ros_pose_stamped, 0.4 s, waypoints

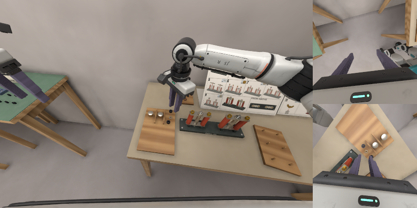R 474 -92 113, -1 -1 -100, 87 48 -1, 30. L 434 453 229, 0 0 -100, -22 -98 0, 92. Base. Head -1 48. Camera 149 -1 499, 67 -1 -75, -2 -100 0
right_pose: {position: {x: 0.4741, y: -0.0922, z: 0.1126}, orientation: {x: -0.507, y: -0.862, z: 0.005, w: 0.001}}
right_gripper: {position: 0.0299}
left_pose: {position: {x: 0.4338, y: 0.4532, z: 0.2293}, orientation: {x: -0.994, y: 0.110, z: -0.002, w: 0.001}}
left_gripper: {position: 0.0919}
base: {forward: 0.0000, left: 0.0000, turn_left: 0.000}
head: {pan: -0.016, tilt: 0.842}

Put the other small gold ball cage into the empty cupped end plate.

right_pose: {position: {x: 0.4782, y: -0.0853, z: 0.0550}, orientation: {x: -0.508, y: -0.861, z: 0.000, w: -0.001}}
left_pose: {position: {x: 0.4336, y: 0.4530, z: 0.2287}, orientation: {x: -0.994, y: 0.110, z: -0.002, w: 0.000}}
